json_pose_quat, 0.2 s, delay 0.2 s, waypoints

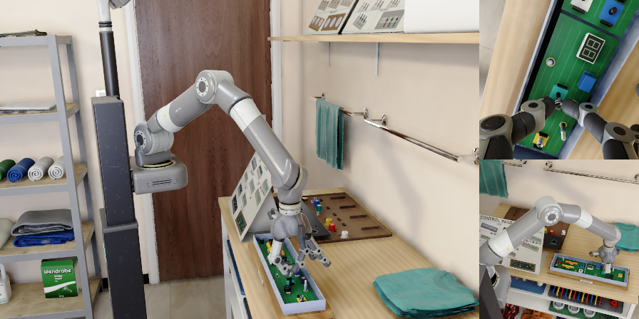R 336 -596 82, 0 0 -100, 99 16 0, 7, tips 0 -17 176, 30 102 172, 0 14 178, -30 108 170. Base. Camera -190 -1717 738, 31 92 -26, 94 -33 -4
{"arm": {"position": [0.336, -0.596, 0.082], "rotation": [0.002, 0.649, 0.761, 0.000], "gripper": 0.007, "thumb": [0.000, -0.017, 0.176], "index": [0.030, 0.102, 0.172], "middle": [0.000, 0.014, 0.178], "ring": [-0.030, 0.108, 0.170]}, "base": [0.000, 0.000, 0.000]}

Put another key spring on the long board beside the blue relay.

{"arm": {"position": [0.336, -0.596, 0.065], "rotation": [0.003, 0.652, 0.758, 0.004], "gripper": 0.000, "thumb": [0.000, -0.012, 0.174], "middle": [0.000, 0.007, 0.176], "ring": [-0.030, 0.112, 0.167]}, "base": [0.000, 0.000, -0.001]}
